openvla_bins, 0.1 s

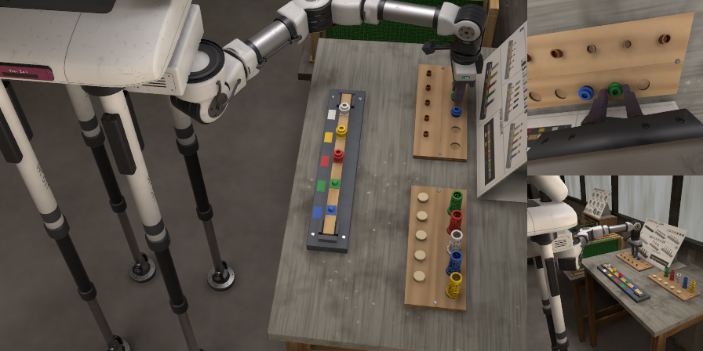R 479 -206 1959, 7 62 78, 5 -79 61, 28. Base. Camera 2352, -7 -62 -78

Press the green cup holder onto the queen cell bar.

128 128 128 128 127 127 64 128 128 128
